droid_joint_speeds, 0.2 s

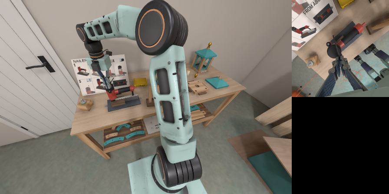R joints 6 29 41 81 -19 77 -118, 516 197 229, 0 0 -100, -44 -90 0, 3. Torso joints 279. Base. Camera -4 111 616, 66 -20 -72, -30 -96 0

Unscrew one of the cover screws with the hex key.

[-0.13, -0.07, -0.22, -0.01, 0.13, -0.01, 0.94, 1.00, 0.000, 0.000, 0.000, 0.00]
